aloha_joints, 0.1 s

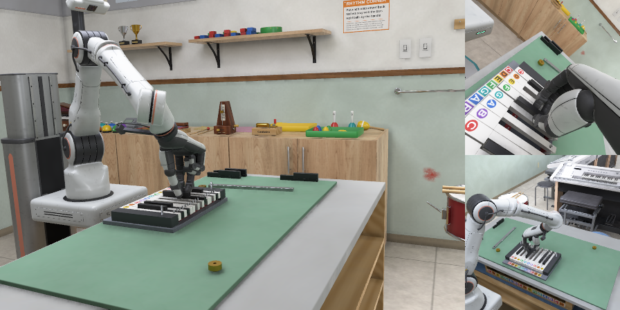R joints 27 19 101 4 100 -165, 509 -96 71, 4 5 -100, -8 100 5, 8, tips 21 51 177, 34 81 177, 9 79 178, -14 61 79, -31 59 72. Torso joints 385. Base. Camera 1200 -1173 387, -43 89 -17, 90 43 -4
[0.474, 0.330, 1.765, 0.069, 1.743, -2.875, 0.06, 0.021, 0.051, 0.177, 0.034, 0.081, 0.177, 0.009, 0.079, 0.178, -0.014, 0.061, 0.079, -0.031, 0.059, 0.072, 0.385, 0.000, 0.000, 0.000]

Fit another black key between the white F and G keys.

[0.474, 0.330, 1.766, 0.069, 1.742, -2.876, 0.08, 0.021, 0.050, 0.176, 0.034, 0.083, 0.177, 0.009, 0.081, 0.178, -0.015, 0.061, 0.079, -0.030, 0.059, 0.072, 0.385, 0.000, 0.000, 0.000]
